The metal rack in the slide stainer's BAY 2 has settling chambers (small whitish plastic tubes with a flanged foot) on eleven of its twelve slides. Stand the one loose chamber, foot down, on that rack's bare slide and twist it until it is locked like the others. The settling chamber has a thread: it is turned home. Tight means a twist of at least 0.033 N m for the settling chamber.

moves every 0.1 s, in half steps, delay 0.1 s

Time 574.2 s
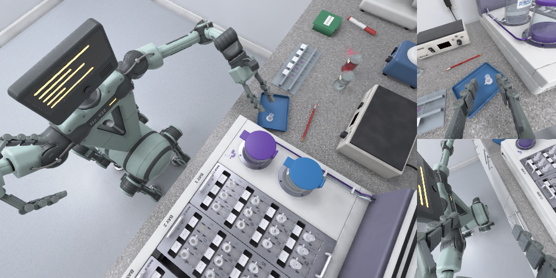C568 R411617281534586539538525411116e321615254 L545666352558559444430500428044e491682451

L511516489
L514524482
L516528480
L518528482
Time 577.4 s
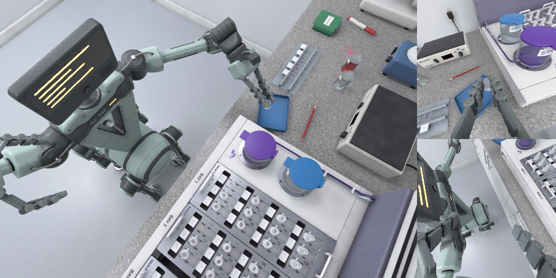C568 R411617281534586539538525411116e321615254 L539648344560559446433500426014e504676429

Re498498500 L418462451500490500500e517426460
L418472441500492500500e511420458
L423482433498492502500e506416449
L429488426498492502500e502416445
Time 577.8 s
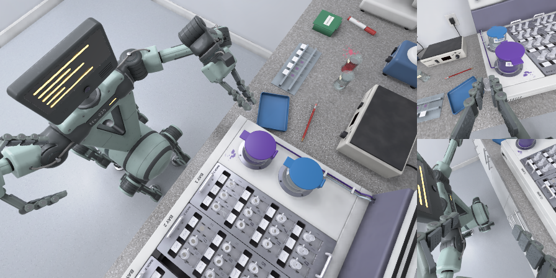C568 R411617281534586539538525411116e321615255 L521640333564559451439501421014e507659419

L430490422500492500500e495410444
L436492417500492500500e488410437
L443492412498492500500e480410432
L453496407498494500500e472412433
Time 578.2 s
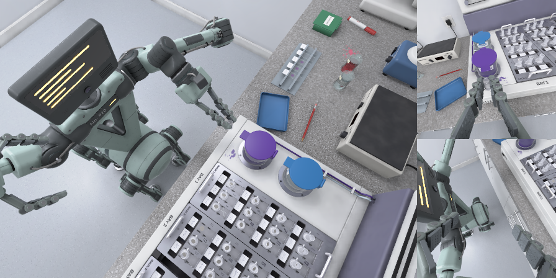C568 R411617281534586539538525411116e321615255 L508638318567559455444501417014e506643408

L458496404498494500500e463416430
L464496402498492502500e462432416
L470496399500492500500e457442412
L476498398500494500500e457456408
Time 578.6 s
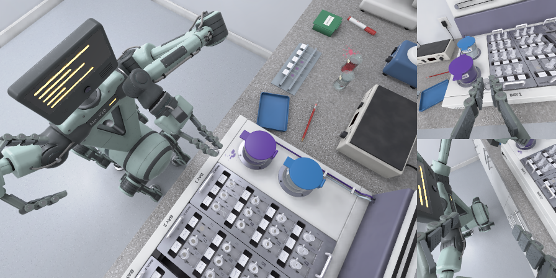C568 R411617281534586539538525411116e321615255 L498637294571559461451500413014e495622386

L478500398498494500500e460476404
L479506396498492500500
L481512395498492500500
L482522399498494498500
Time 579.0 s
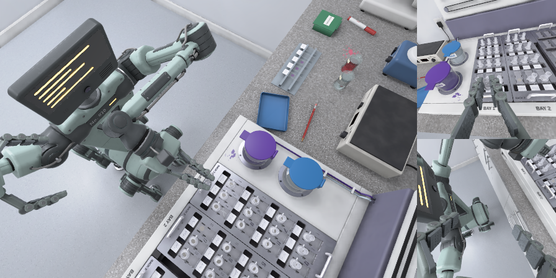C568 R411617281534586539538525411116e321615255 L494637275573559466457501410014e488618369

L483534409498496498500
L489542427
L493544444
L496538464
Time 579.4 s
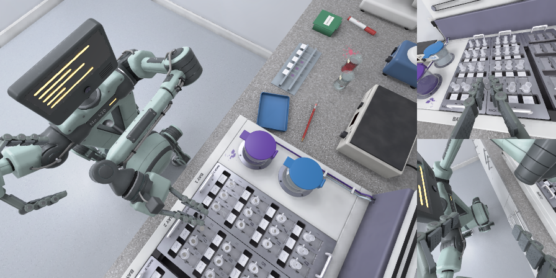C568 R411617281534586539538525411116e321615255 L490644254575558469462501408014e478622349

L498530480
L499516492
hold
L500500500500500502500
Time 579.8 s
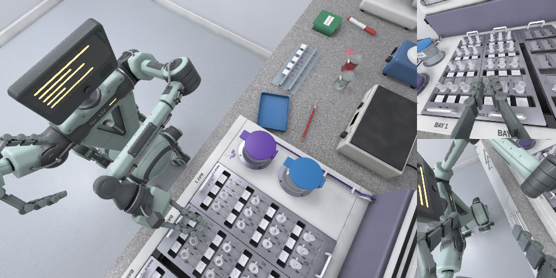C568 R411617281534586539538525411116e321615255 L490650250575558468461500408014e479624347

L500500500
L500502500
L502506498
L502510498
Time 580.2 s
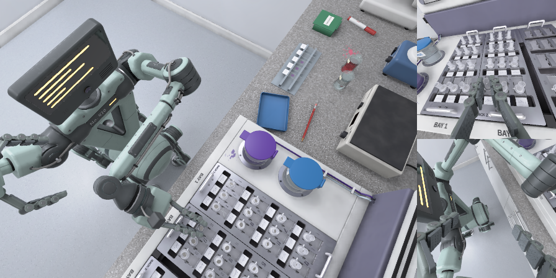C568 R411617281534586539538525411116e321615254 L490650250574559469461500408014e479624347

L502514498
L500516500
L500514500
L500512500
